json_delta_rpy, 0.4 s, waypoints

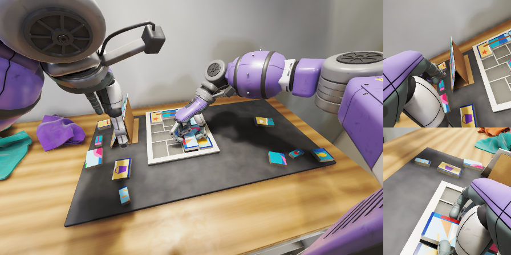R 518 -210 36, -31 11 -94, 26 96 3, 24, tips 16 20 107, 17 73 108, 6 44 65, -10 42 58. L 484 -31 206, 0 0 -100, -100 0 0, 96, tips 15 12 123, 21 -106 124, 4 -106 125, -13 -107 122. Base. Head -28 40. Camera 191 -41 404, 67 -37 -64, -48 -88 0

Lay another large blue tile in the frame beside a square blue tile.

{"right": {"position": {"x": 0.2, "y": -0.4, "z": -3.9}, "rotation": {"roll": 0.5, "pitch": 2.0, "yaw": 0.0}, "grip": 0.09, "thumb": {"thumb_x": 0.4, "thumb_y": 3.5, "thumb_z": -0.5}, "index": {"index_x": 0.6, "index_y": -3.5, "index_z": -1.6}, "middle": {"middle_x": 0.0, "middle_y": 0.0, "middle_z": -0.1}, "ring": {"ring_x": 0.0, "ring_y": -0.9, "ring_z": 0.9}}, "left": {"position": {"x": 0.2, "y": 0.0, "z": -0.4}}, "base": {"forward": 0.0, "left": -0.2, "turn_left": 0.0}, "head": {"pan": -0.4, "tilt": 0.0}}
